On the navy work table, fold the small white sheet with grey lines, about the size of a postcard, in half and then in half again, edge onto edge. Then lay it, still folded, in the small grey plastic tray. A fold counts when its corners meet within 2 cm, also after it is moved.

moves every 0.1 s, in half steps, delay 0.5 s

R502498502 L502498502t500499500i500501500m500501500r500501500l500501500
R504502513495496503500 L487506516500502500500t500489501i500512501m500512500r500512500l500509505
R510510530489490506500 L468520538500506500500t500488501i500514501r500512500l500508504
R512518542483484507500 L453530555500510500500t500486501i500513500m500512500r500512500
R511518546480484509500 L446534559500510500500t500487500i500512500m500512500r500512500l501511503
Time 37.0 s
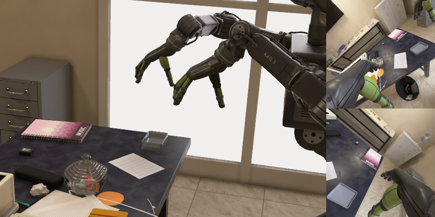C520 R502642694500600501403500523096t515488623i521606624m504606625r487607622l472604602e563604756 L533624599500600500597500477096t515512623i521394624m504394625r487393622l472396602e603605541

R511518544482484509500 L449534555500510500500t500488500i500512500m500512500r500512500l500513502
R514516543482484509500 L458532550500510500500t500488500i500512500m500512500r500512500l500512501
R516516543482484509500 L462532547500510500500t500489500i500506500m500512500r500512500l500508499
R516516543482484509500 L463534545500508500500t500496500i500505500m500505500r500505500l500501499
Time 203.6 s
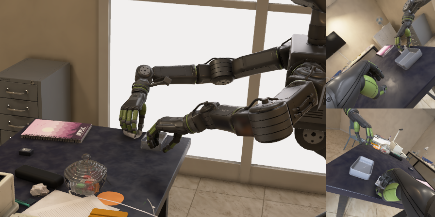C520 R489690698510594469459475412017t520549621i521588626m505574625r488575621l472577609e564646746 L508676638467593518582537457019t515470624i521436625m504436626r488436621l473434609e571618550

Rt501500500i500504499
hold
Rt500501500i500503500
hold
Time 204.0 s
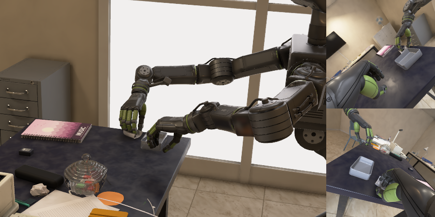C520 R489690697510594469459475412018t519548621i521588626m505574625r488575621l472577609e564646746 L508676638467593518582537457019t515470624i521436625m504436626r488436621l473434609e571618550

hold
Rt501500500
hold
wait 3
R504508501507502495500
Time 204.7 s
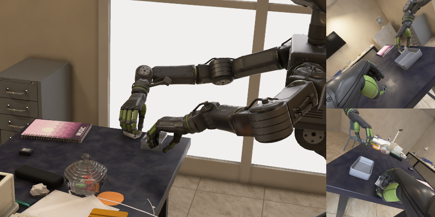C520 R489690697510594469459475412018t520549621i521591626m505574625r488575621l472577609e564646746 L508676638467593518582537457019t515470624i521436625m504436626r488436621l473434609e571618550

R502506498520502489500
R503504496528500486500
R501506494533500485500
R503510494531500495500
R508514499526502512500
R514516502521502523500
R514514502518500525500
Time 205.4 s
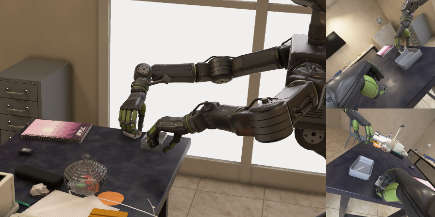C520 R489689697515597478458486410018t520549621i521591626m505574625r488575621l472577609e562642743 L509675638467593518582537457019t515470624i521436625m504436626r488436621l473434609e571618550

R512514502513500518500
hold
hold
hold
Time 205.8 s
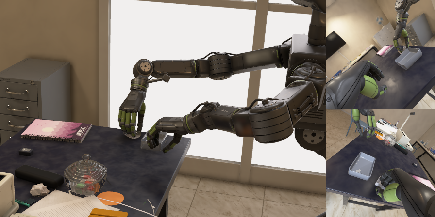C520 R489689696507600495457498410018t520549621i521591626m505573625r488574621l472577609e563642748 L509676637467593518582537457019t515470624i521436625m504436626r488436621l473434609e571618550

Rt501505497i501489500m499494501
hold
Ri501490500m500494502
Ri500494500m500493501
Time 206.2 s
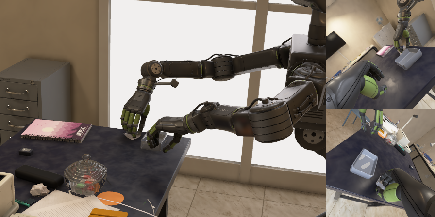C520 R489689696497600500457498410018t520549621i520591626m504573625r488574621l472577609e566644752 L508676638467593518582537457019t515470624i521436625m504436626r488436621l473434609e571618550

hold
hold
hold
Rt500503499
hold
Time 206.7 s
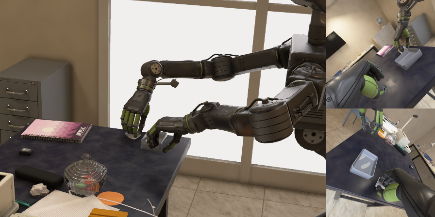C520 R489689696497600499457498410007t521552619i521582626m504565625r488574621l472577609e566644752 L508676638467593518582537457019t515470624i521436625m504436626r488436621l473434609e571618550

hold
Rt501506497i501493500m500493500
hold
Rm500493500
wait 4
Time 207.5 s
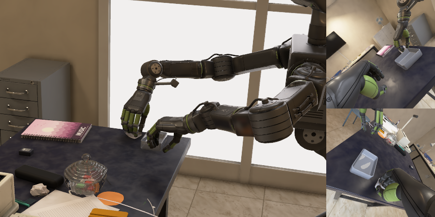C520 R489688696497600500457498410003t521551620i521578626m503562626r488573621l472577609e565644752 L509675638467593518582537457019t515470624i521436625m504436626r488436621l473434609e571618550

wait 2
R505516507504500503500
R507518505504502515500
R509518505505502523500
R511520506506502525500
R510520504506502525500i500498500
R510520504504502525500i500497500
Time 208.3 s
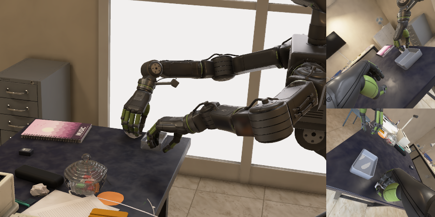C520 R489689696494600500458498409001t521551619i521575626m503560626r488573621l472577609e566645753 L509675638467593518582537457019t515470624i521436625m504436626r488436621l473434609e571618550

R508520503505502519500i500495500
Ri500493499m501495498
Ri501491499
Ri501490499
